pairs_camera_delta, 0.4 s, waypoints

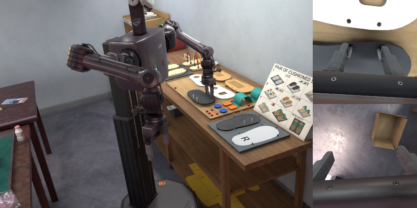R 9 171 1264, 12 90 42, 50 -42 76, 110. L 353 -69 2203, 13 90 42, 36 35 -86, 55. Base. Camera 953, -13 -90 -42

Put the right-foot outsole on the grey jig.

R: position x=+0 y=+1 z=+0 rotation rx=+0.0 ry=+0.0 rz=-0.1 | L: position x=+47 y=+23 z=-145 rotation rx=-3.6 ry=-23.9 rz=-10.7 grip=-9 | base forward=+0 left=+0 turn_left=+0.0
